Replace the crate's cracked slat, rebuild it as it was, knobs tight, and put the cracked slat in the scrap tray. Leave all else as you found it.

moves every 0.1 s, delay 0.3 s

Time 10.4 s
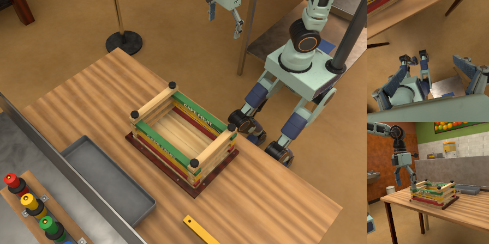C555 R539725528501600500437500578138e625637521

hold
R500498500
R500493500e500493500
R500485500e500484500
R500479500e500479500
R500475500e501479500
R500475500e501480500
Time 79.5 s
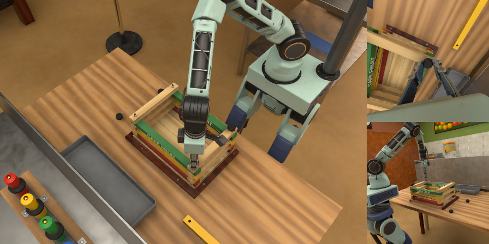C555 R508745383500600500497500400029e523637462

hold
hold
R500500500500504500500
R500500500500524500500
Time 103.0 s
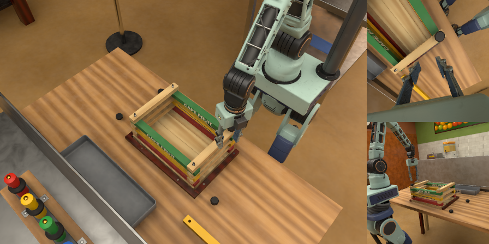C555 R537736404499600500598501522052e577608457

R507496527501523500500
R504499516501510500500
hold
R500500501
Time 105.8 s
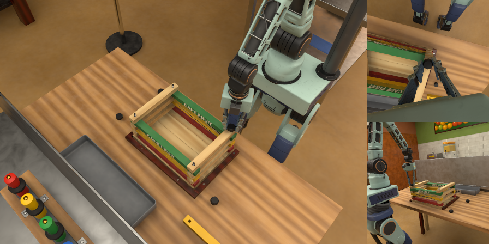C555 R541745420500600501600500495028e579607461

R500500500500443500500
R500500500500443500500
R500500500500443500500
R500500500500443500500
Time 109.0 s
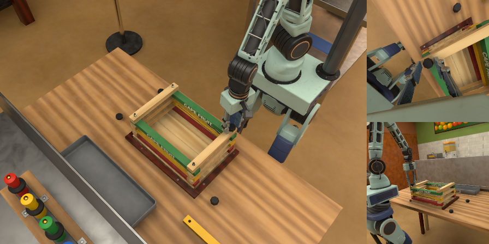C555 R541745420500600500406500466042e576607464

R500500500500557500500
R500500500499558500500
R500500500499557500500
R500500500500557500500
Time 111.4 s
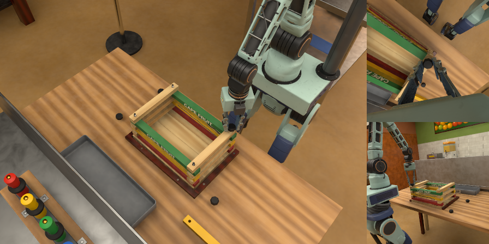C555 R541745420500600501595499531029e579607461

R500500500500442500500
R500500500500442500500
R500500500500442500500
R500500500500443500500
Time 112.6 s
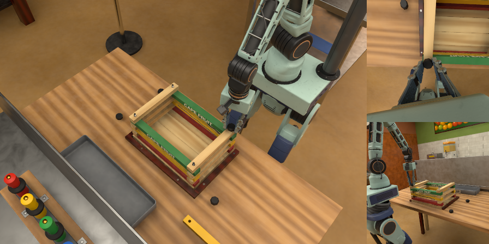C555 R541745420500600500403500525029e576606464

R500500501500443500500
R500500501501442500500
R499500501501442500500
R499500501501442500500
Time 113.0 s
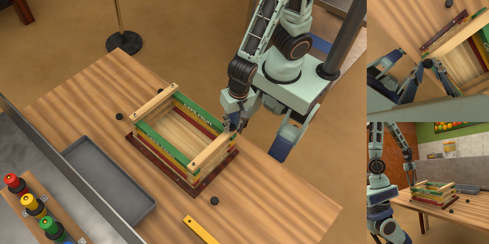C555 R542745420500600500418500443029e576606464

R499500501501446500500
R499500501501466500500
hold
hold
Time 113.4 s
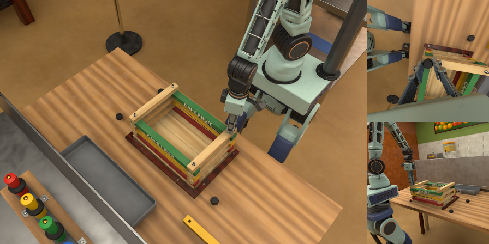C555 R542744420501600500487500401029e575607465

hold
R499500501501500500512
hold
hold
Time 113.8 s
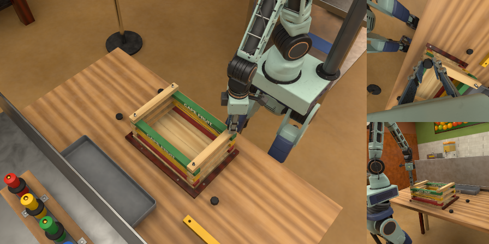C555 R542744420501600500498500400029e574607465

R500500499500501501500
R500500499500513501500
R500500500500536500500
R500500500500552500500
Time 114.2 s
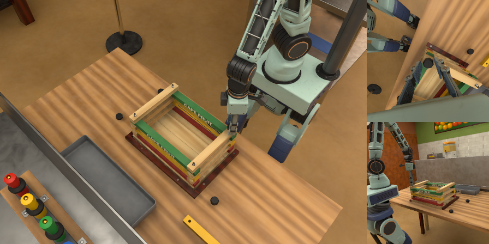C555 R541745420500600500498500400041e574607465

R500500500500557500500
R501500500500558500500
R500500500500557500500
R500500500500558500500
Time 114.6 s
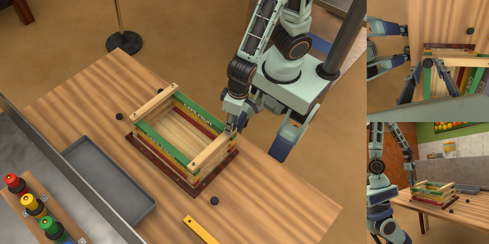C555 R541745420500600501437501423041e575607464

R500500499500557500500
R500500500500557500500
R500500500500557501500
R500500500500557501500
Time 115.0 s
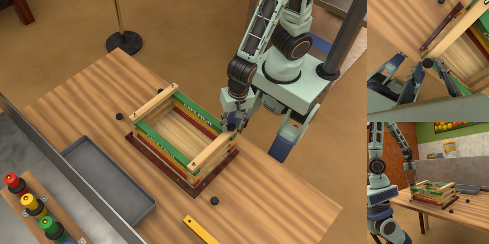C555 R541745420501600500400501497041e576606463

R500500500500558500500
R500500500499557500500
R500500500500558500500
R501500500500558500500
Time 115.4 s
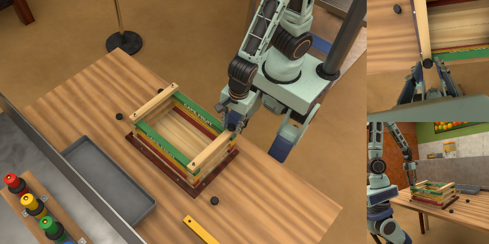C555 R541745420500600501432500573041e577606463

R500500500500557500500
R500500500500557500500
R500500500500557500500
R500500500500558500500
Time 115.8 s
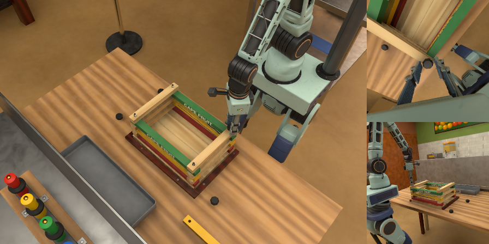C555 R541745420500600501512499599041e578606462

R500500500499557500500
R500500500499557500500
R500500500500558500500
R500500499501545500460
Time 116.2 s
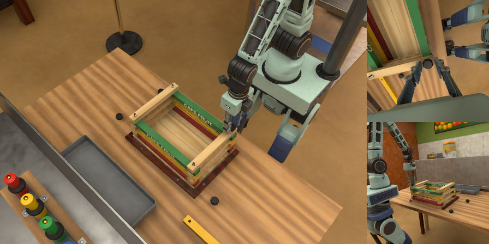C555 R541745420501600500582499557041e578606461

R500500500500522500500
hold
hold
hold
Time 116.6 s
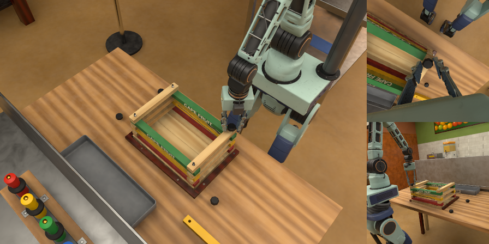C555 R541745420501600500600499498030e579606461

hold
R500500500501487500500
R500500500501465500500
R500500501500448500500
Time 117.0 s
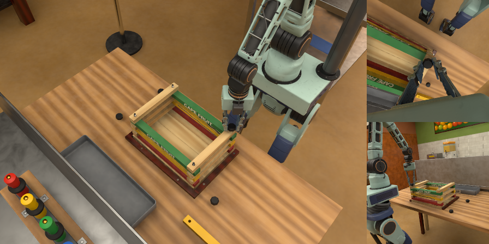C555 R541745420500600500600500498029e579606461

R500500501500443500500
R500500501500443500500
R500500501500443500500
R500500501500443500500
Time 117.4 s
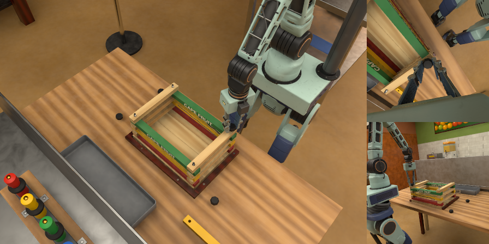C555 R541745420501600500580499560028e578606461

R500500500500443500500
R500500500500442500500
R500500500500442500500
R500500500500443500500
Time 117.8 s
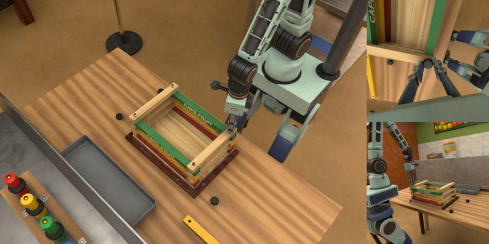C555 R541745420501600500508500600028e578606462

R500500500500443500500
R500500500500442500500
R500500500500442500500e496500505
R500500500500442500500
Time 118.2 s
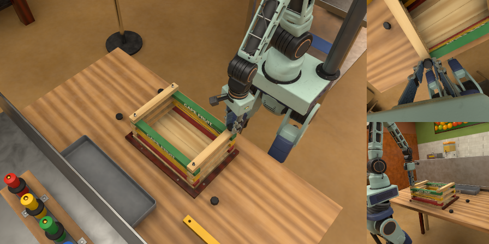C555 R541745420500600500430500571028e577606462

R500500500500443500500
R500500500500442500500
R500500500500442500500
R500500500500443500500
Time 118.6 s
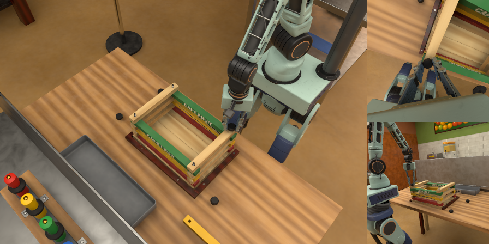C555 R541744420500600500400500494028e576607464

R500500501500443500500
R500500501500443500500
R500500501500442500500
R500500501500454500500
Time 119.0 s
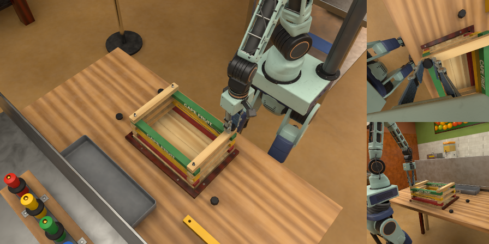C555 R541744420500600500439500420028e575607465

R500500501500478500500
hold
hold
R500500501500500500513
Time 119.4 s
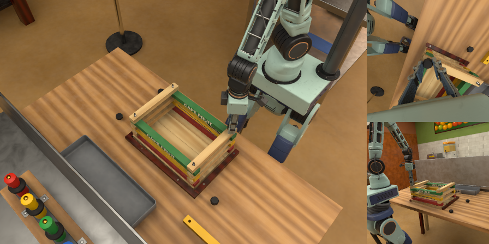C555 R541744420500600500498500400028e575607465

hold
hold
hold
R500500499500505500500
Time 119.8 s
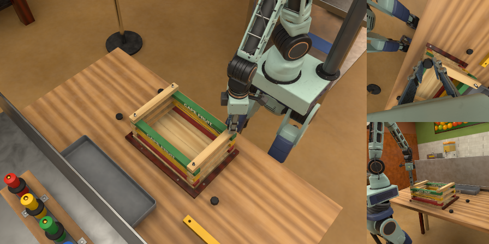C555 R542744420501600500499500400039e575607465

R500500500500524500500
R500500500500545500500
R500500500500555500500
R500500500500557500500
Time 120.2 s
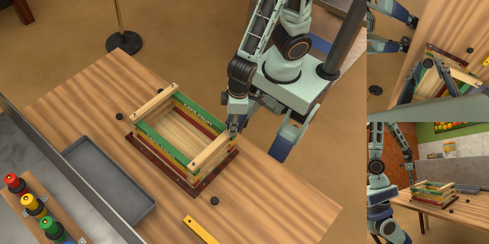C555 R541744420501600500483500401042e575607465

R500500500500557500500
R500500500500557500500
R500500499500558500500
R500500499500558500500
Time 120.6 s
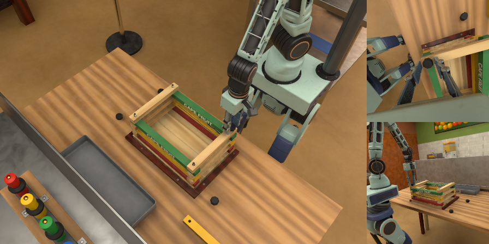C555 R541744420500600500416500446042e576606464

R500500500500557500500
R500500500500557500500
R500500500500558500500
R500500500500558500500
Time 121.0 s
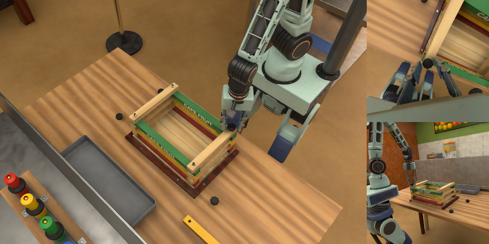C555 R541744420500600500404500528042e577606463

R500500500500558500500
R500500500500558500500
R500500500500557500500
R500500500500557500500
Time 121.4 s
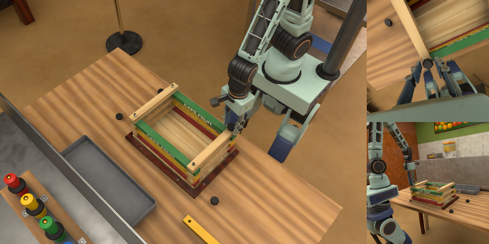C555 R541744420500600501460500591042e578606463

R500500500500557500500
R500500500499557500500
R500500500499557500500
R501500500500557500500
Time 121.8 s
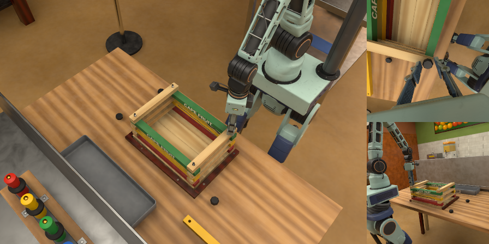C555 R541744420500600501542499591042e578606462

R500500500501558500500
R500500500500553500460
R500500500500533500500
R500500500500512500500
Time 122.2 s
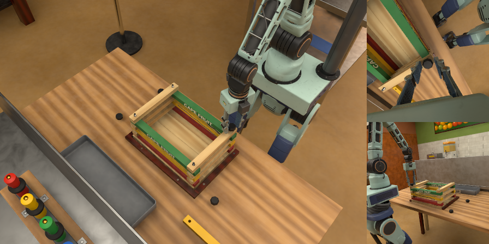C555 R541744420500600501596499527042e579606461

hold
hold
hold
R500500500500496500500
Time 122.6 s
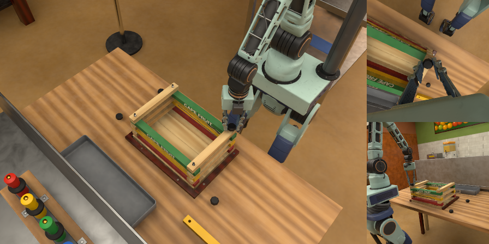C555 R541744420501600500600500497029e579606461

R500500500500476500500
R500500500500455500500
R500499500500445500500
R500499500500443500500
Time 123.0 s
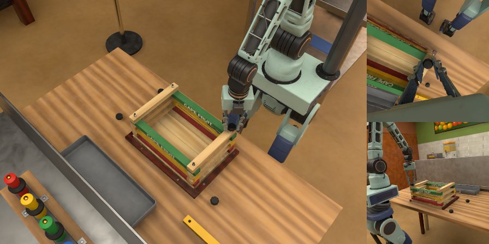C555 R541744420500600500599499512029e579606461

R500499500500443500500
R500499500500443500500
R500499500500442500500
R501499500500442500500
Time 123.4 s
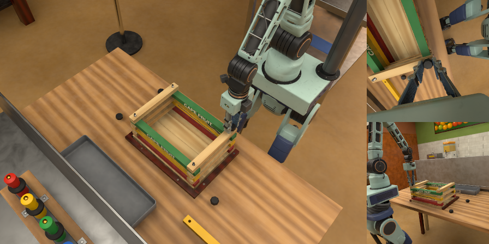C555 R541744420500600500558499581029e578606462

R501499500500443500500
R501498501500443500500
R500498501500443500500
R500498501500443500500
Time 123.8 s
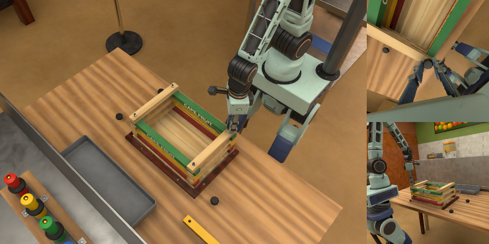C555 R541744420500600500477500597029e578606462

R500498501500443500500
R500498501500443500500
R500498501500442500500
R500498501501442500500e497500505
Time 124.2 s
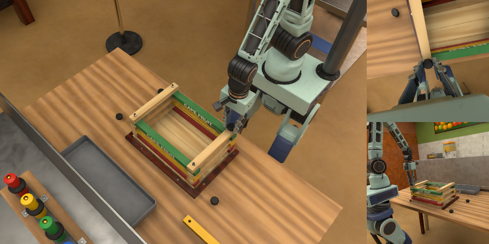C555 R541744420500600500412500547029e578606463

R500497501501443500500
R500497501500443500500
R499497501500442500500
R499497501501443500500
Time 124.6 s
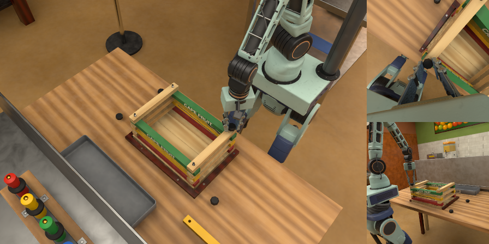C555 R542744420500600500407501464029e576607464

R499497500500443500500
R499497500500444500500
R499497500500443500500
R499499500500447501500
